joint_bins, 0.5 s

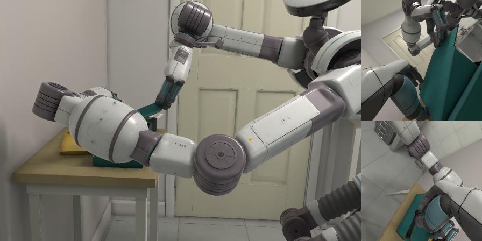R joints 135 20 -82 113 79 -80 1, 630 135 177, 37 -33 -87, 12 94 -31, 17, tips 21 39 153, 30 77 155, 6 75 153. L joints 96 30 -37 65 127 -98 -85, 809 131 100, -10 -63 -77, 42 67 -61, 72, tips 18 -11 153, 30 -103 154, 6 -103 154. Torso joints 274. Base. Camera 531 1334 431, 4 -97 -25, -100 -5 3

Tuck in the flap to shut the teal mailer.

128 128 126 135 117 129 134 53 128 128 128 128 128 128 128 130 129 128 128 128 128 128 128 128 123 131 126 128 128 128 128 128 128 128 128 128 128 128
